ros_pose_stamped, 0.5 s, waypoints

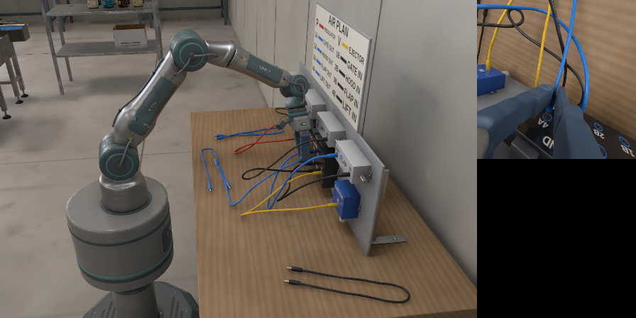R 642 64 916, 14 -37 -92, -11 92 -38, 8. Base. Camera 414 -1222 1663, 0 87 -50, 100 -1 -1
pose: {position: {x: 0.6423, y: 0.0637, z: 0.9164}, orientation: {x: -0.069, y: 0.977, z: -0.191, w: 0.059}}
gripper: {position: 0.0079}
base: {forward: 0.0000, left: 0.0000, turn_left: 0.000}

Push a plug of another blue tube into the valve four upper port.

pose: {position: {x: 0.6463, y: 0.0639, z: 0.9153}, orientation: {x: -0.072, y: 0.978, z: -0.188, w: 0.064}}
gripper: {position: 0.0055}
base: {forward: -0.0003, left: 0.0000, turn_left: 0.000}
